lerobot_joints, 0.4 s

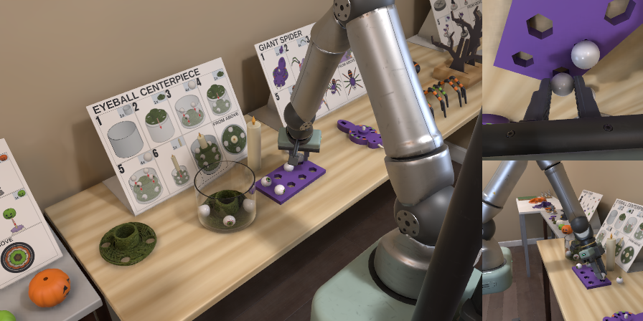R joints 8 29 -3 127 -83 15 -60, 496 -158 39, 29 -36 -89, 77 64 0, 27. Torso joints 509. Base. Camera -196 608 788, 63 -50 -60, -64 -76 -4
{"j1.pos": 8.4, "j2.pos": 29.4, "j3.pos": -3.5, "j4.pos": 127.0, "j5.pos": -83.5, "j6.pos": 15.3, "j7.pos": -60.3, "grip.pos": 25, "t1.pos": 508.7, "forward.pos": 0.0, "left.pos": 0.0, "turn_left.pos": 0.0}

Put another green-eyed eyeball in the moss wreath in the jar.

{"j1.pos": 16.2, "j2.pos": 18.0, "j3.pos": 9.4, "j4.pos": 127.4, "j5.pos": -57.5, "j6.pos": 23.4, "j7.pos": -89.7, "grip.pos": 0, "t1.pos": 508.7, "forward.pos": 0.1, "left.pos": 0.1, "turn_left.pos": 0.0}
